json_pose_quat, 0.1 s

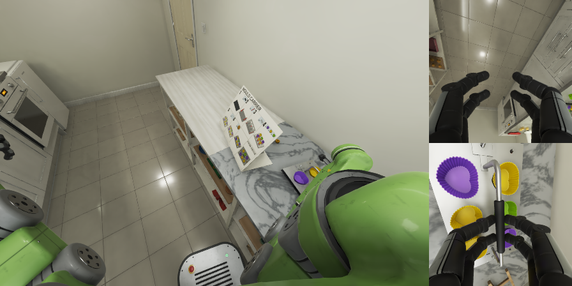R 222 -586 100, 0 -40 -92, 1 -92 40, 11, tips 18 -14 145, 18 13 145, -18 13 145, -18 -14 145. L 555 565 325, 27 21 -94, -47 88 6, 38, tips 18 27 146, 18 -27 147, -18 -26 146, -18 26 146. Base. Head -17 49. Camera 107 -22 688, 63 -19 -75, -29 -96 0
{"right": {"position": [0.222, -0.586, 0.100], "rotation": [0.205, 0.979, 0.003, -0.003], "gripper": 0.011, "thumb": [0.018, -0.014, 0.145], "index": [0.018, 0.013, 0.145], "middle": [-0.018, 0.013, 0.145], "ring": [-0.018, -0.014, 0.145]}, "left": {"position": [0.555, 0.565, 0.325], "rotation": [0.160, -0.234, 0.956, 0.071], "gripper": 0.038, "thumb": [0.018, 0.027, 0.146], "index": [0.018, -0.027, 0.147], "middle": [-0.018, -0.026, 0.146], "ring": [-0.018, 0.026, 0.146]}, "base": [0.000, 0.000, 0.000], "head": [-0.295, 0.853]}

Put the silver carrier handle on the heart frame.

{"right": {"position": [0.223, -0.587, 0.098], "rotation": [0.205, 0.979, 0.004, -0.004], "gripper": 0.012, "thumb": [0.018, -0.016, 0.145], "index": [0.018, 0.014, 0.145], "middle": [-0.018, 0.014, 0.145]}, "left": {"rotation": [0.160, -0.234, 0.956, 0.072], "index": [0.018, -0.027, 0.146], "middle": [-0.018, -0.027, 0.146], "ring": [-0.018, 0.027, 0.146]}}
